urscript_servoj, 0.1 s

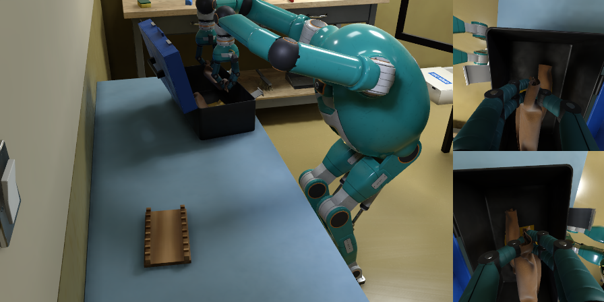R joints 126 74 -73 96 107 -102 -134, 526 -228 155, -2 0 -100, -99 -11 3, 0, tips 0 -9 146, 12 4 147, -12 4 145. L joints 136 37 -76 80 -71 97 81, 505 -36 156, -2 0 -100, 99 11 -2, 0, tips 0 12 146, 12 -4 147, -12 -4 147. Torso joints 337. Base. Camera 879 1451 788, -21 -84 -51, -97 25 0
servoj([2.1963, 1.2936, -1.2691, 1.6738, 1.8698, -1.7728, -2.3361]) # right
rq_move(255) # right
set_thumb([0.000, -0.009, 0.146]) # right
set_index([0.012, 0.004, 0.147]) # right
set_middle([-0.012, 0.004, 0.145]) # right
servoj([2.3751, 0.6380, -1.3329, 1.3925, -1.2471, 1.6934, 1.4148]) # left
rq_move(255) # left
set_thumb([0.000, 0.012, 0.146]) # left
set_index([0.012, -0.004, 0.147]) # left
set_middle([-0.012, -0.004, 0.147]) # left
set_torso([0.337])
set_base([0.000, 0.000, 0.0000])

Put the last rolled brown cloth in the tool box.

servoj([2.1489, 1.3155, -1.2715, 1.7019, 1.8469, -1.7358, -2.3468]) # right
set_thumb([0.000, 0.024, 0.123]) # right
set_index([0.012, -0.024, 0.130]) # right
set_middle([-0.012, -0.019, 0.132]) # right
servoj([2.3467, 0.6160, -1.3449, 1.3931, -1.2649, 1.6657, 1.4228]) # left
set_thumb([0.000, -0.021, 0.124]) # left
set_index([0.012, 0.023, 0.131]) # left
set_middle([-0.012, 0.024, 0.130]) # left
